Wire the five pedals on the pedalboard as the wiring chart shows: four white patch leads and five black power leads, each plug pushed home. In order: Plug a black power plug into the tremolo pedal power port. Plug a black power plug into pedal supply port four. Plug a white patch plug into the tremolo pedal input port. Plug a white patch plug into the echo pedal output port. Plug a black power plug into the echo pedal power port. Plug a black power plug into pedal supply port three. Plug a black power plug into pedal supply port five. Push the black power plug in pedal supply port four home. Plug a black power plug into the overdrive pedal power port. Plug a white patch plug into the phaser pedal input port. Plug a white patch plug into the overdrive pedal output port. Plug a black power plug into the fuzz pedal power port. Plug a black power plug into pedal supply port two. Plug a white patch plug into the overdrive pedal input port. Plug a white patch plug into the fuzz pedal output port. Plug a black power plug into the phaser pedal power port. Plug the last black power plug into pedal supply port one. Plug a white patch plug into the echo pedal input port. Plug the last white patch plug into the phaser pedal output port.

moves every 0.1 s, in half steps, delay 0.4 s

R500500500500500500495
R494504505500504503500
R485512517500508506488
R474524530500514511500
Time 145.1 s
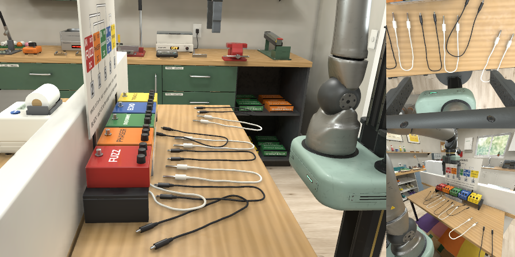C520 R515519487500600500493500600110e605467493

R460534543501520516489
R455536548501524518500
R452538548501524518488
R452540551502526520500
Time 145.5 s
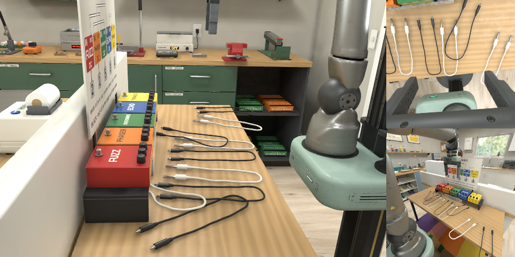C520 R513520489497600500497500600094e605467493

R452540551504526519490
R453538550504524519500
R455538548507524519495
R462530541507520516500
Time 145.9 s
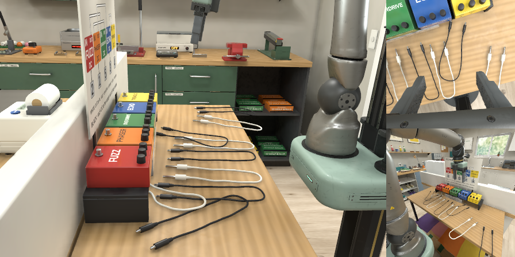C520 R503529500484599502515500599071e603467494

R472522529502514511500
R484514518501508507500
R496504507503504503500
R500500500
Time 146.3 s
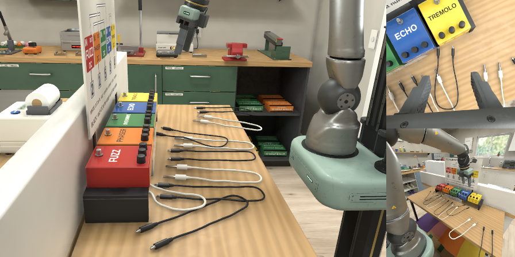C520 R493537511472595510533500594056e599468494

hold
hold
R500504500
R500512500e500512500
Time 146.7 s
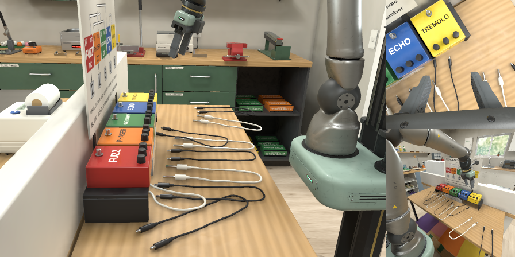C520 R490540514469594513539500592056e596468494

R500524500e500526500
R500534500e500536500
R500544500e500540500
R500550500e500542500
R500548500e500542500
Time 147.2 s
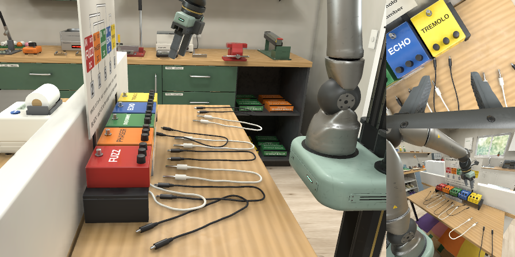C520 R490541514469594513539500592056e596469494

R500542500e500540500
R500540500e500540500
R500540500e500540500
R500540500e500540500
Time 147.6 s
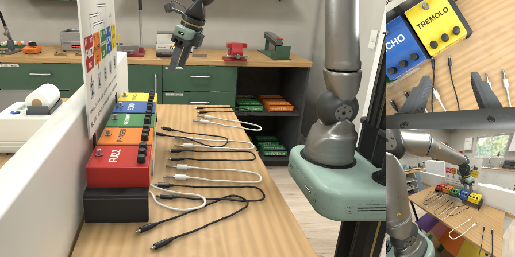C520 R490551514469594513539500592056e596478494

R500536500e500540500
R500536500e500540500
R500540500e500540500
R500542500e500540500
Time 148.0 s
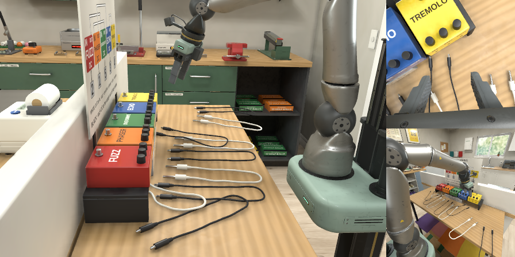C520 R490560514469594513539500592056e596487494

R500540500e500540500
R500540500e500540500
R500540500e500540500
R500536500e500540500
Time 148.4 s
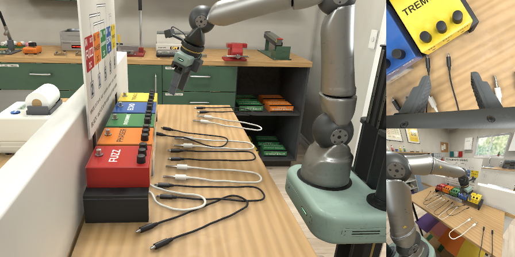C520 R490569514469594513538500592056e596496494

R500528500e503540500
R500518500e503530500
hold
hold
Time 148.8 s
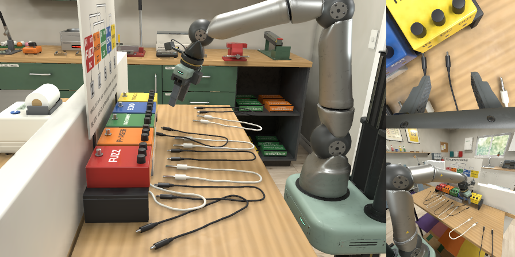C520 R490578514469594513539500592056e596505494

hold
hold
hold
R489518502500500500481
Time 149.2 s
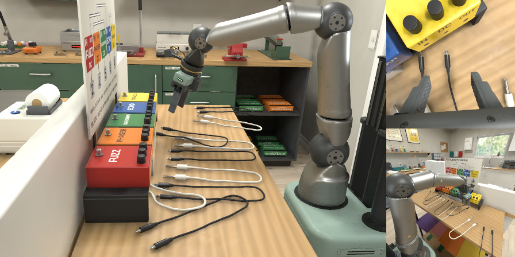C520 R490582514469594513539500592056e597511494

R476540504500500500465
R470562503
R472572505
R481562504
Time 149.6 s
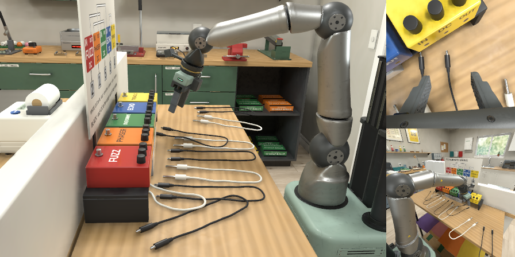C520 R490583514468594513538500592056e596511494

R491542503
R497520500
hold
hold
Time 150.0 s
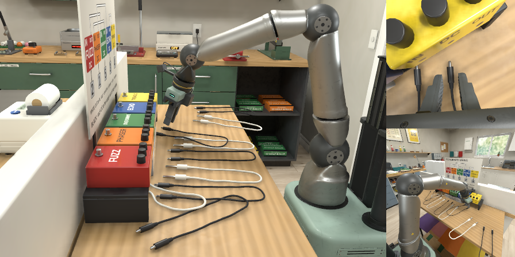C520 R483596515469594513539500592021e588512495

R500500500500500500479
hold
hold
hold
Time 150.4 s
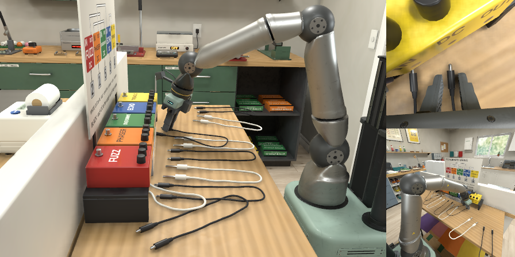C520 R483600515469594513539500592021e585513495

R500496500
R503480500
R504462499
R506444497500498500500
R506434500500496500500
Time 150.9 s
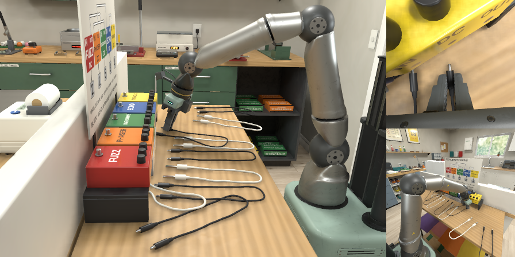C520 R483600515469594513539500592010e585513495

R506436503500490500500
R503450506499482499500
R500470508500480500500
R500486508500482500500
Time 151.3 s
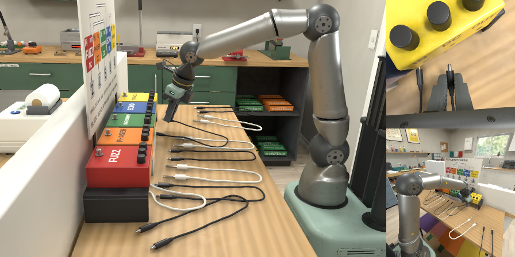C520 R484590515468594513537500593010e588512495

R498496507500482500500
R497500508500484500500
R497502508500484500500
R497502508500482500500
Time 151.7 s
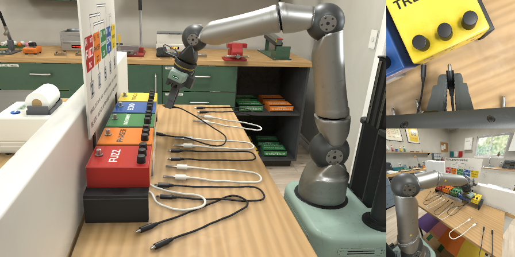C520 R484581516467594509526500597010e591511495

R498502507500484500500
R498502507500484500500
R497502508500484500500
R497502508500484500500
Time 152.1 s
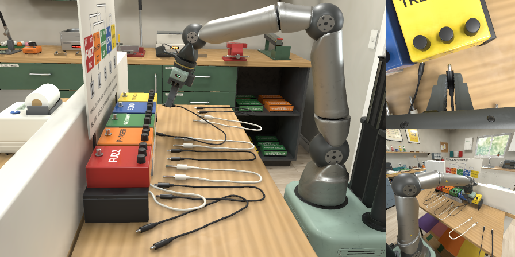C520 R484581518466594504512500599010e591511496

R498500507500484500500
R500500506500488500500
R498500504500494500500
hold
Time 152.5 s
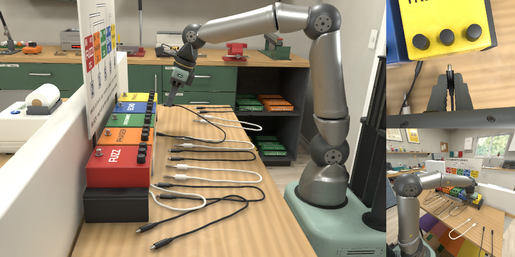C520 R483581520466594500500500600010e590512497

R500500500
hold
R499500499
R492500500
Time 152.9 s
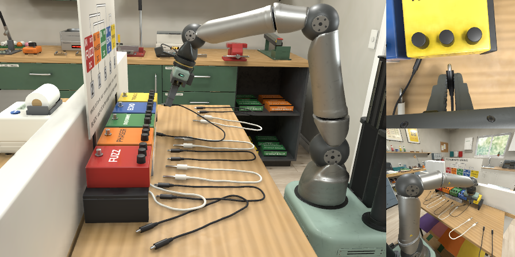C520 R483581521466594497492500600010e589512498

R483500499
R479502498
R479502498
R479500498
R479500498
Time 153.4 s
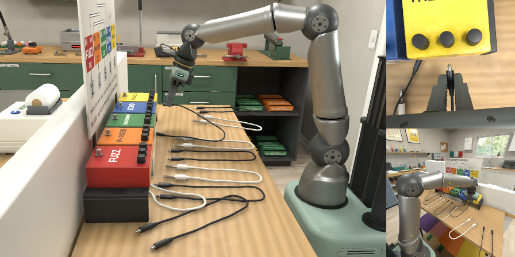C520 R482581521466594497492500600010e588512498

R482500498
hold
R494500500
R500500500
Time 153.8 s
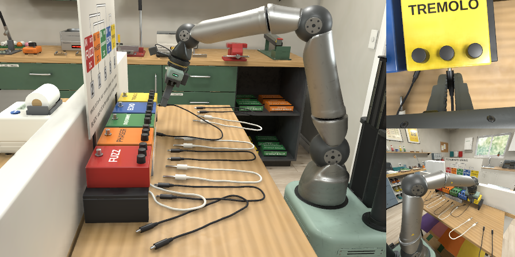C520 R478581521467594497493500600010e584513498

hold
hold
hold
R500500500500500500515
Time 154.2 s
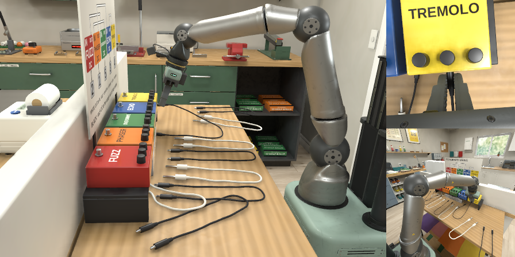C520 R478581521467594497493500600010e583513498

R500500500500500500508
R501498499
R510486499
R521474496499502501500
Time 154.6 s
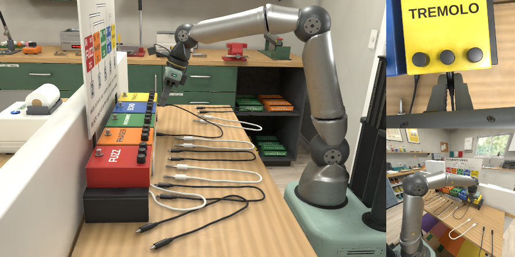C520 R478581521466594498493500600012e584513498

R548474490500504503500
R570482478501508504500
R564490454500516508505
R540500432498522510503
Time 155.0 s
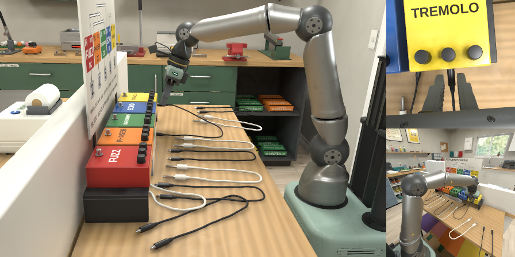C520 R479579520466594497493500600018e585513498

R509510422501522510500
R484520430501520510500
R466542461500512506500
R459558492
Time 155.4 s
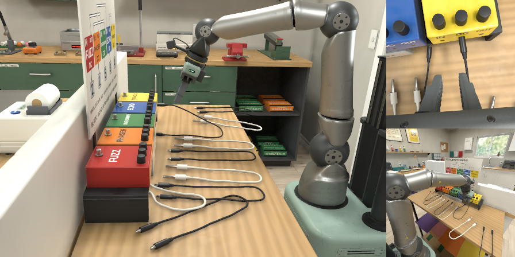C520 R492576513461592501502500600021e600510495

R463554505
R479536504
R491516503
R496504501
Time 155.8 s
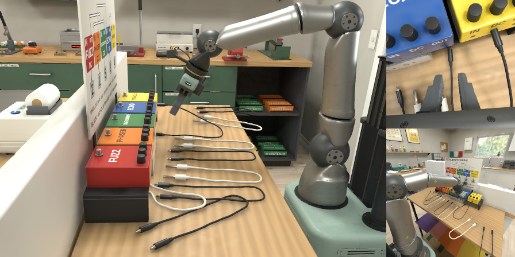C520 R487583501456590506514500599021e603510494

hold
hold
R493512501500502500500
R483526502
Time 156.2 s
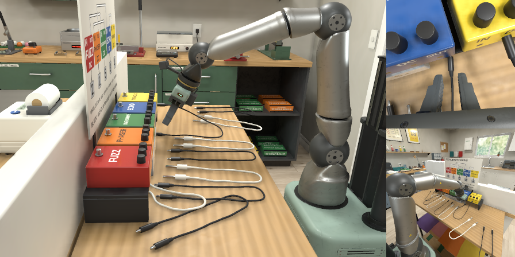C520 R483590502456590506514500599021e595511494

R476536504
R474538505
R476534504
R483524502
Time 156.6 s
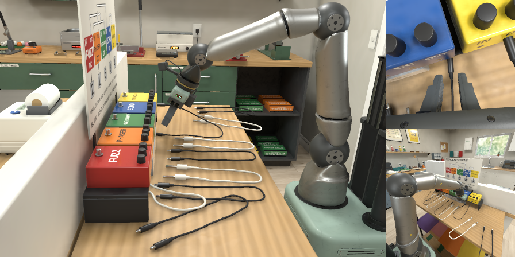C520 R482592502457590506515500599021e594511494

R493510501
R497506500501500499479
R499506501500500497500
hold
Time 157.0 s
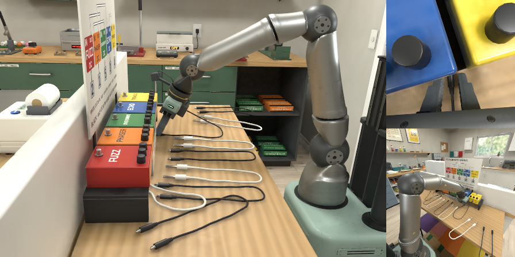C520 R476599503457590506515500599021e586512494

hold
R501504501
R513494502
R530478502
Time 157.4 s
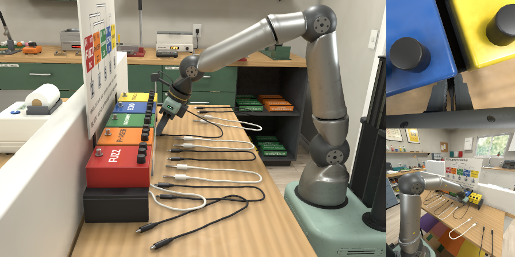C520 R476599503456589506515500599010e586513494

R541454503
R541440500
R532434484500496500500
R518436461500490500500
R513458432501484499500
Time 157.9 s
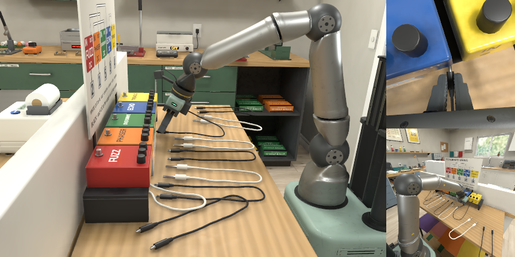C520 R480596503457590506515500599010e589512494

R511484410501480499500
R507506405500478500500
R503524415497480500500
R496542440497488500500
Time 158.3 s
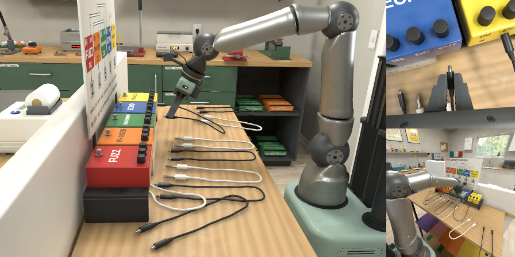C520 R487582497456590504510500600010e600510493

R493552466500494500500
R490548487500496500500
R493538496
R497522500
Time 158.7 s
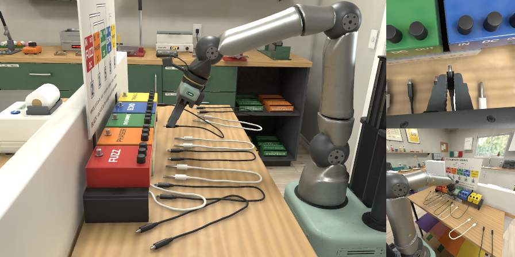C520 R488585478456590497495500600010e601510492

hold
hold
hold
R492496500
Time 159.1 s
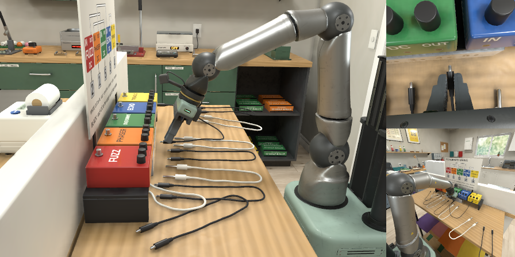C520 R486594475457590496492500600010e596511491

R483494499
R477496499
R477498499
R479500498
R480500499
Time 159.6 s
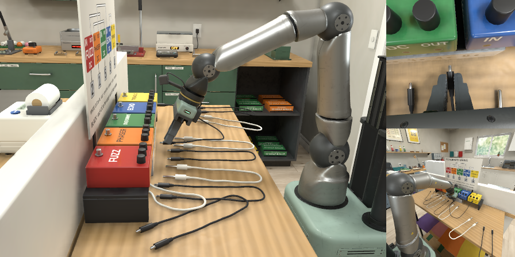C520 R485594475457590496492500600010e595511491

R483500499
hold
R494500500
R500500500
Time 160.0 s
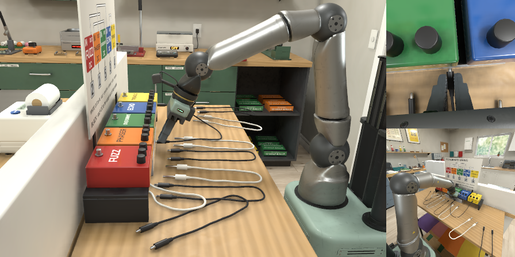C520 R481594475458590496492500600010e591512491

R501500501
hold
hold
R501498501500500500514
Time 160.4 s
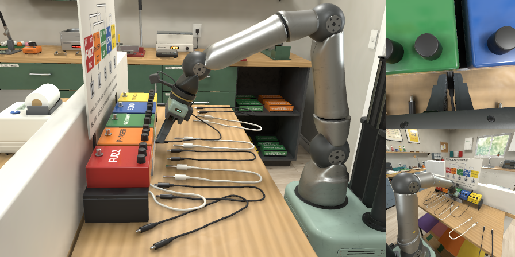C520 R481594475458591496492500600010e590512491

R500498500500500500508
hold
hold
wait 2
R504490502
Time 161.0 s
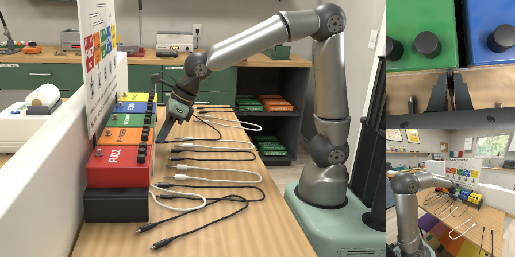C520 R481594475457590496492500600010e591512491

R511472506
R529466522500502497503
R551476545502506493500
R565488563502506490500
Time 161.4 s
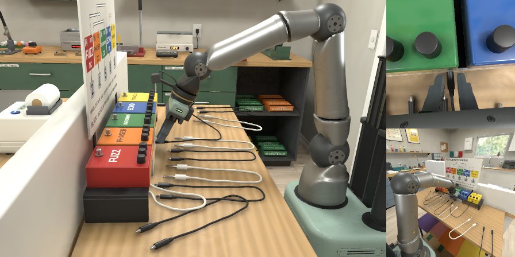C520 R481594475456590496492500600018e591512491

R570498566500506489500
R562504560500506489503
R547504544500504492500
R527502526
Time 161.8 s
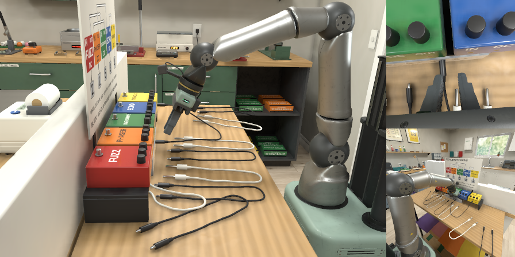C520 R487588480459591498494500600021e598510492

R511500512500502497500
hold
hold
hold
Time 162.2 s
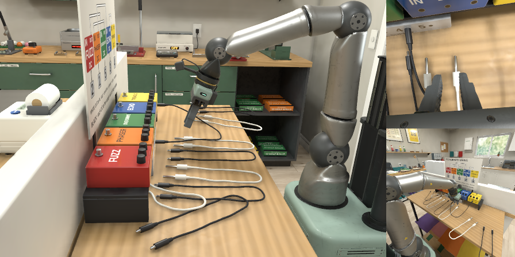C520 R500588493465594499498500600024e609510493

R497514500
R497530500
R494542500
R494548500
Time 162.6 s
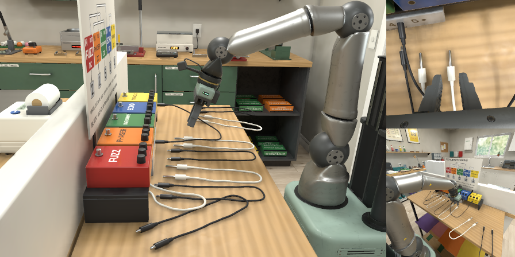C520 R502588494466594499499500600024e609510493

R494542500
R497528500
hold
R500504500
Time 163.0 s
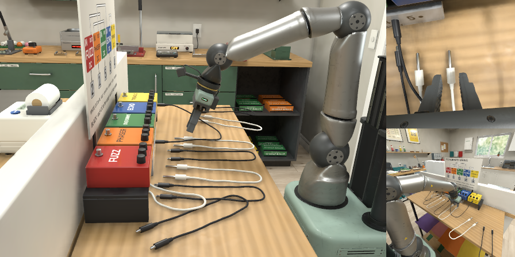C520 R501593494466594499499500600024e607510493

hold
R500500500500500500476
hold
hold
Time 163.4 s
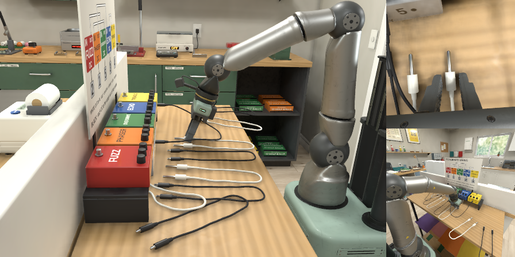C520 R500600494466594499499500600024e604510493

hold
R500490500
R503474500
R504454502
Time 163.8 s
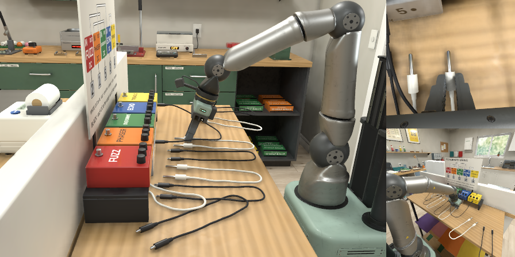C520 R500600494466594499499500600013e604510493

R504434502
R500424508
R492424521
R479438539500496500500
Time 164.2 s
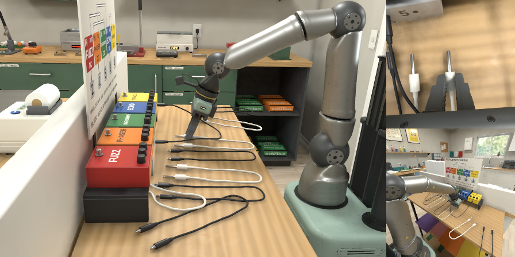C520 R501597494466594499499500600012e605510493

R464460558500494500500
R454486568500494500500
R454506565500492500500
R463518548
